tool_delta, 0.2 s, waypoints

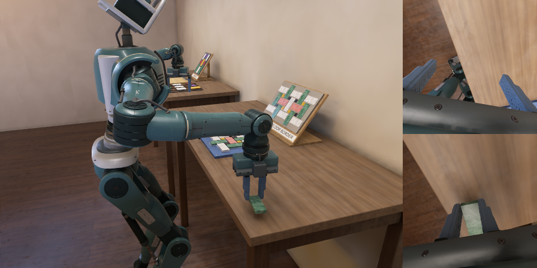R 133 442 674, 0 100 -1, 99 0 13, 29. L -132 333 1561, 0 100 0, 97 0 -24, 110. Base. Camera 485, -1 36 93, 100 3 0

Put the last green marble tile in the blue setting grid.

R598523489500500527472 L501500500500500500500 B500500500
